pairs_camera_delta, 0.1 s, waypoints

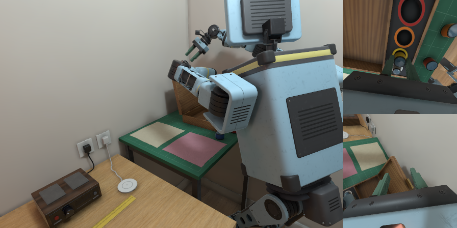R 118 -372 1258, -70 64 32, -43 -73 53, 56. L 294 -4 1235, 6 93 37, 75 21 -63, 30. Base. Camera 1411, -6 -93 -37

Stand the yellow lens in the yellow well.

R: position x=+0 y=+0 z=+0 rotation rx=-0.2 ry=-0.2 rz=+0.2 | L: position x=+0 y=+4 z=+1 rotation rx=-0.1 ry=+0.1 rz=-0.3 grip=-9 | base forward=+0 left=+0 turn_left=+0.0
